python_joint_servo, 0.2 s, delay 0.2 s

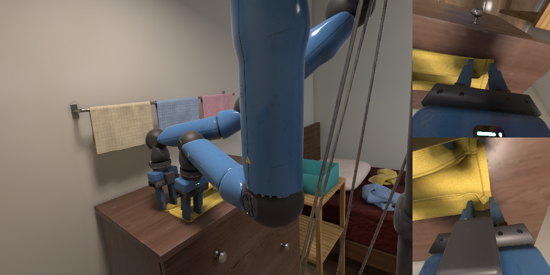R joints -36 43 40 2 -86 -145, 538 124 207, -7 0 -100, 0 100 0, 36. L joints -18 -6 110 -3 -96 17, 419 120 208, 16 0 -99, 0 100 0, 36. Torso joints 844. Base. Camera -107 534 558, 71 -68 -18, -70 -70 -10
right.servo_j([-0.621, 0.745, 0.699, 0.043, -1.503, -2.527])
right.gripper.move(0.036)
left.servo_j([-0.307, -0.097, 1.926, -0.050, -1.677, 0.302])
left.gripper.move(0.036)
torso.move(0.844)
base.move(0.000, 0.000, 0.000)

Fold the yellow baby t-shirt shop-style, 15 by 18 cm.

right.servo_j([-0.620, 0.751, 0.676, 0.044, -1.487, -2.528])
left.servo_j([-0.305, -0.096, 1.916, -0.050, -1.668, 0.301])
